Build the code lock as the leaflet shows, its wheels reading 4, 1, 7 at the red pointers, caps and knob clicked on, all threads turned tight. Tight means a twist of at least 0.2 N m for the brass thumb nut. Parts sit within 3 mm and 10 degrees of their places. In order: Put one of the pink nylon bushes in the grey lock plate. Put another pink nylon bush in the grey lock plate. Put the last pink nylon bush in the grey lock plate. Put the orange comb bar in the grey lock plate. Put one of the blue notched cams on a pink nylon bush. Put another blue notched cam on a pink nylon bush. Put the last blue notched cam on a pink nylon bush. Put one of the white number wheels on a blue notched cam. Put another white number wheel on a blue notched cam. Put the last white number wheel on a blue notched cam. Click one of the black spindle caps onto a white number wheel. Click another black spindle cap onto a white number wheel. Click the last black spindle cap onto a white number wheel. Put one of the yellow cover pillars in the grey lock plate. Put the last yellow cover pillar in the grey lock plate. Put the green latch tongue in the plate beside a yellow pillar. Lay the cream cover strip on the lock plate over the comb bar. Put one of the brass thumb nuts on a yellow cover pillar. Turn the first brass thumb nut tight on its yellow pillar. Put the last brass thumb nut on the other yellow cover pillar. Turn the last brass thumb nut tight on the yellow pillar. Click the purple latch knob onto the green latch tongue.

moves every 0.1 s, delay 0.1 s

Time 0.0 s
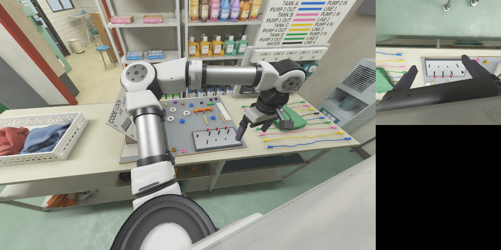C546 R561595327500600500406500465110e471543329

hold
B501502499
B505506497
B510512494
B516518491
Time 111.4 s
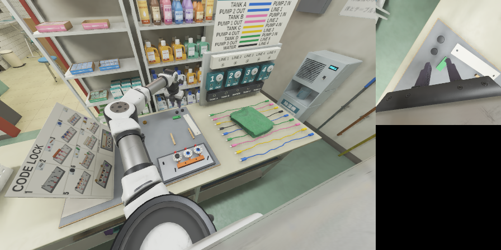C546 R481635423507598517594499466037e447570326

R499529512
R500521502
hold
R500501500501500500500
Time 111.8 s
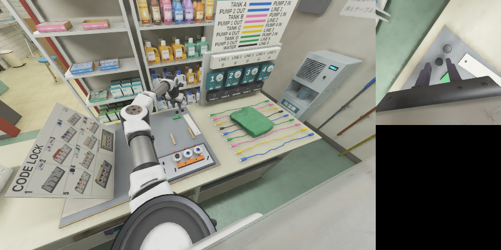C546 R481644428507598519594500467037e455577330

hold
R499500500
hold
hold
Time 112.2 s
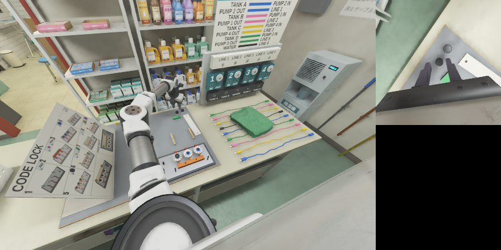C546 R481644428507598519594500467037e454577330

R501507500
R500514500
R500516500
R500514500
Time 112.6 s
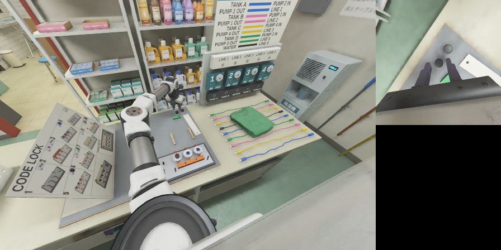C546 R481648428507598519594500467037e454579330

R500513499
R500511500
R500506500
R500502500
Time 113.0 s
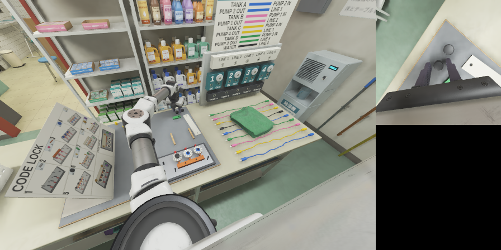C546 R481653428507598519594500467037e455581330

hold
R500500500500500500477
R500500500
hold
hold
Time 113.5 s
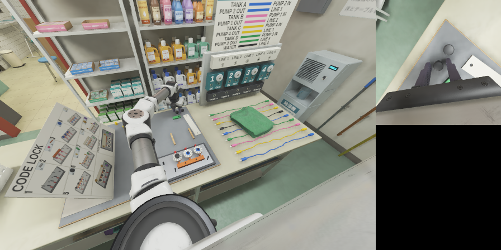C546 R481653428507598520594500467036e455582330

hold
hold
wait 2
R500485500
R501470498
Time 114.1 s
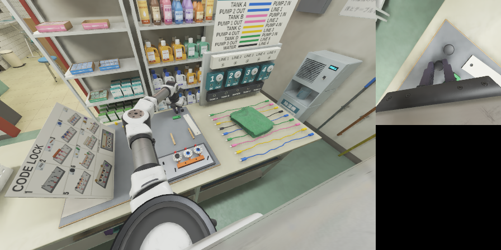C546 R481653428507598519594500467023e454582330

R505462487
R510466473
R514475462
R518485455
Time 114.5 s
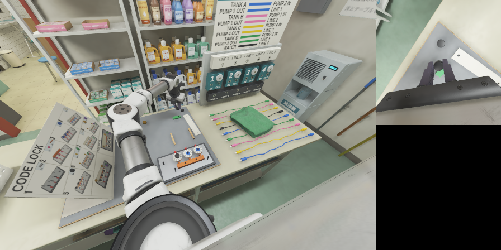C546 R484638421507598520594500467023e448573327

R520493451
R520497450
R520499450
R520500450
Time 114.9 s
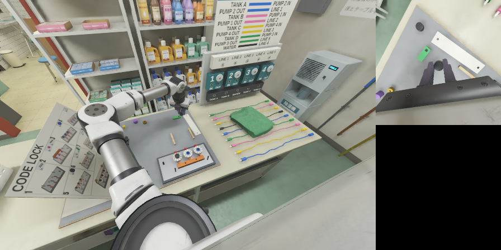C546 R492635400507598521594501467023e436565318

R520501450
R520501450
R520501450
R519501450
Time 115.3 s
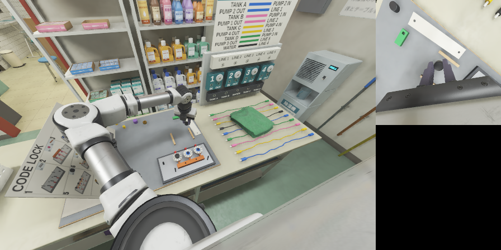C546 R499635380507598521594501467023e429560310

R520501450499500499500
R520501451
R520501451
R519502452
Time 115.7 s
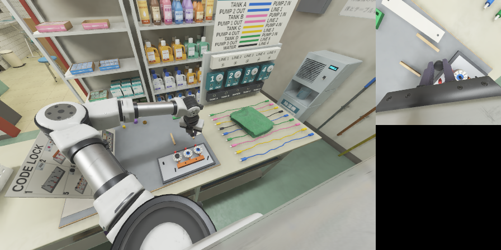C546 R507635359507598521594500467023e426556306

R516503459
R512504469
R507503482
hold
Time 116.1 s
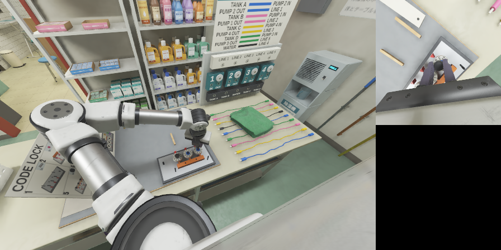C546 R513636343507598520594500467023e426554305

hold
hold
hold
R501505500
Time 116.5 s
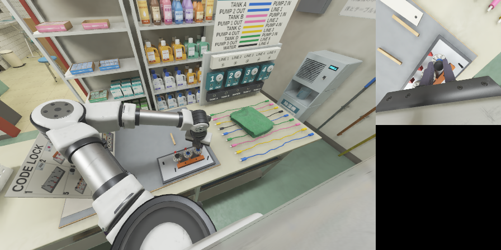C546 R514636342507598520594500467023e426554305

R501510500
R501510500
R500507500
R500505500
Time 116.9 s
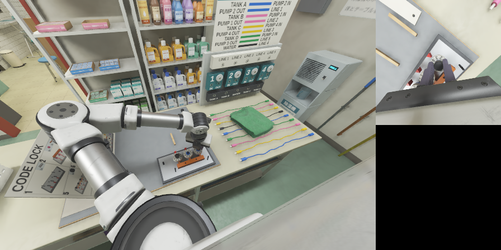C546 R514640342507598520594500467023e427556306

R500506500
R500506500
R500506500
R500508500
